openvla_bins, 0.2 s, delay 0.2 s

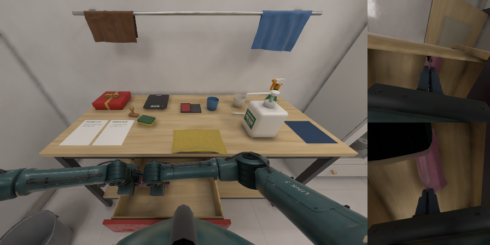R -102 281 567, -1 56 83, -1 -83 56, 3. L -221 281 571, -1 56 83, 0 -83 56, 4. Base. Head 0 38. Camera 1217, 0 -79 -62

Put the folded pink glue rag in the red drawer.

128 132 127 125 128 128 8 128 133 127 125 128 128 9 128 128 128 128 128
